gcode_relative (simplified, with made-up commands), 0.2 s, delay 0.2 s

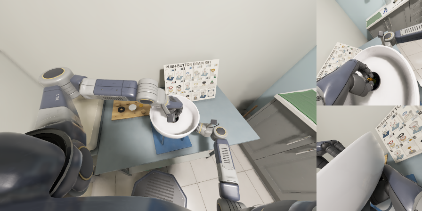R 404 5 138, -42 90 -14, 91 42 0, 15, tips 16 27 124, 16 68 125, 7 46 63, -10 43 56, -22 42 51. L 400 13 217, 0 0 -100, -67 74 0, 5, tips 14 -39 122, 23 -60 124, 6 -58 123, -10 -41 63, -21 -40 57. Base. Head 13 52. Camera 107 18 662, 60 14 -79, 23 -97 0

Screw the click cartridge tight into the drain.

T1 G91 G1 X0.0 Y0.0 Z0.0 A0.0 B0.0 C0.0 S0.4
T2 G91 G1 X-0.6 Y0.4 Z-1.0 A0.2 B0.4 C-11.0 S0.0
T2 M100 (thumb) 0.2 -1.0 -0.4
T2 M100 (index) 0.0 1.1 -0.2
T2 M100 (middle) 0.0 0.5 1.0
T2 M100 (ring) 0.1 -0.8 -2.4
T2 M100 (little) -0.4 -0.9 -1.2
